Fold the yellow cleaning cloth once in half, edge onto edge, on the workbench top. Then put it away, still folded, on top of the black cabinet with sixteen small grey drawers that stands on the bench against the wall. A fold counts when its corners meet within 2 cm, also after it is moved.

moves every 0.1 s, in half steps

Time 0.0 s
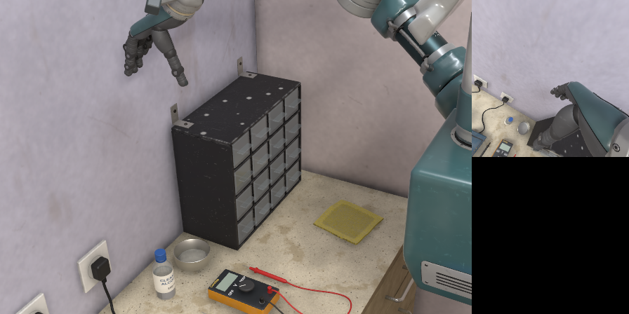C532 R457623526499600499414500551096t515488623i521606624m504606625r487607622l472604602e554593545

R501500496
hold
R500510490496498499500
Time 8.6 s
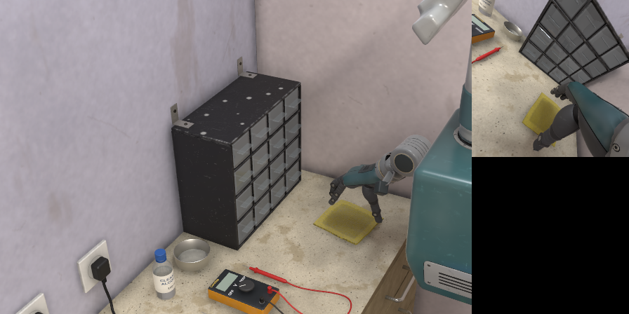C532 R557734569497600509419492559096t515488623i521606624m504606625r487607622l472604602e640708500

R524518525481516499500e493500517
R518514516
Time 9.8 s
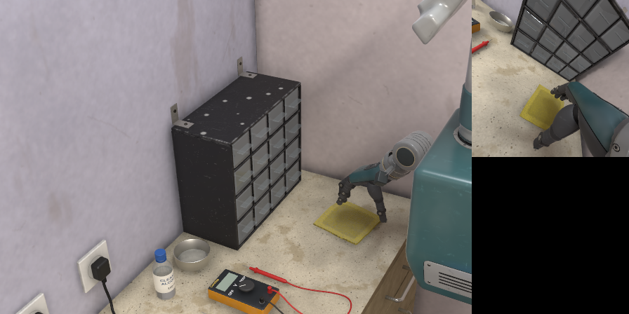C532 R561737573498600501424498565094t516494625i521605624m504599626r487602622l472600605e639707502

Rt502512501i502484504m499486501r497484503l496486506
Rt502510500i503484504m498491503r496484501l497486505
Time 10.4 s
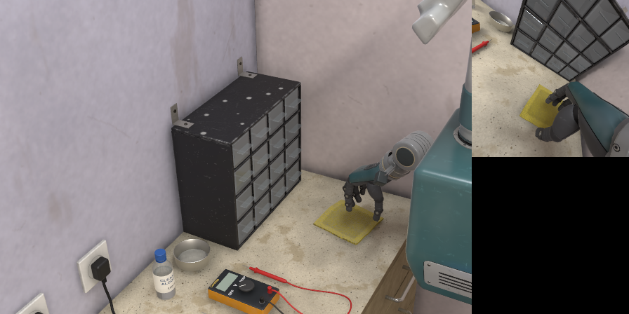C532 R561737573498600501424498564055t518506625i523574629m502579629r485571623l468573613e639708502

Ri498484498m501488499r502486496l504487500
Ri498485497m501489499r502486495l505487499
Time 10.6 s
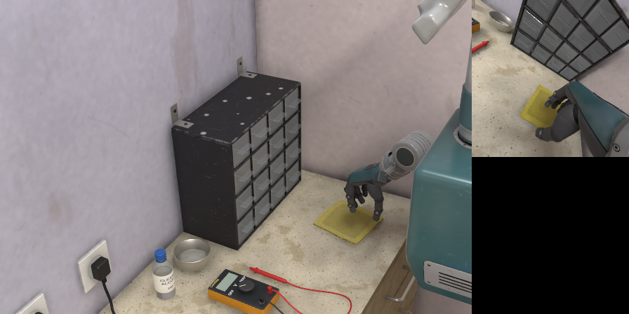C532 R561737573498600501424498564046t519506625i522563628m503571629r486562620l470564612e639708502

Ri499488497m501488498r502487494l505488498
Rm501489498r502487494l505488497
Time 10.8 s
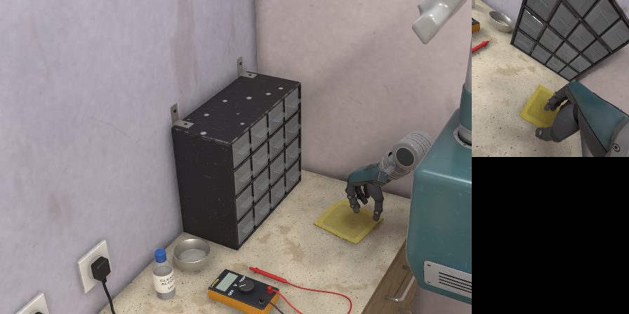C532 R561737573498600501424498564039t519506625i521556626m503564628r488553616l474556611e639708502

Rm501489497r502488493l505488496
R503518510r502488492l505489495
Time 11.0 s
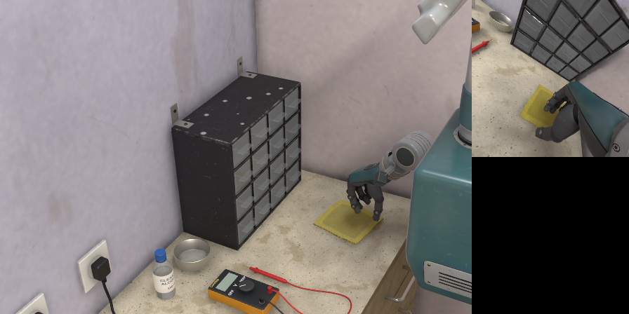C532 R561737573498600501424497564035t519506625i521554625m504557626r489545612l477549609e639708502

R509550529r501489492l504489495
R512568535m500498500r502490491l504489494
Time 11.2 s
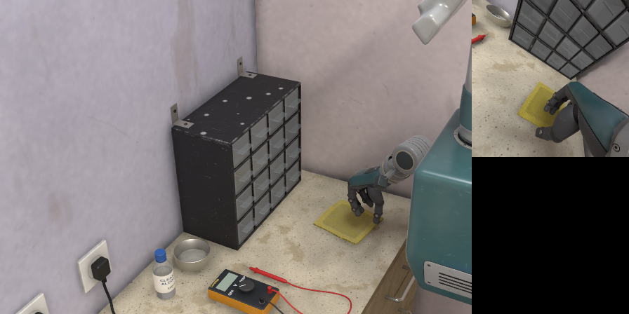C532 R562743577498600501424498564033t519506625i521554625m504555625r490539607l478541605e639708503

R508564520r502490490l504492494
R502548504r501491490l503494495
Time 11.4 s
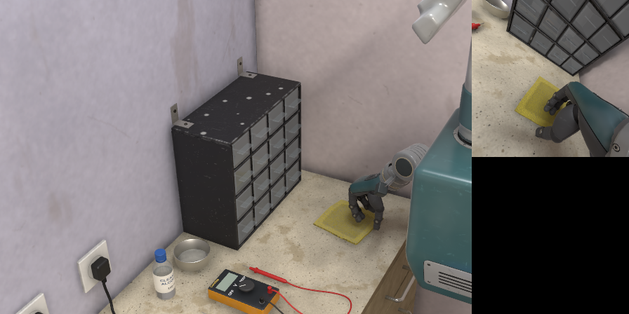C532 R562748578498600501424498564033t519506625i521554625m504554625r491534602l480537602e638708503

R501534496r501492489l503497496
R500522497r501493489l503498496
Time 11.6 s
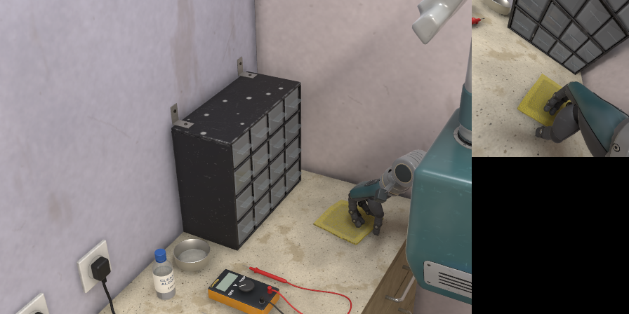C532 R562753578498600501424498564033t519506625i521554625m504554625r491528594l481533598e638708502

R500514497r501494489l503498497
R500510497r500496491l503498496
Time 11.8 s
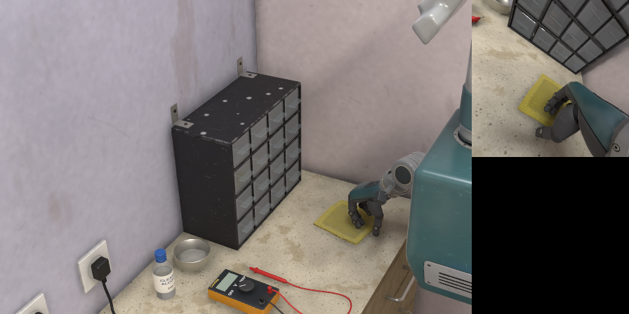C532 R562753578497600502424497564032t519506625i521553625m504553625r492524588l481531596e637709502

Rr500498493l503499496
Rr500500494l503499497
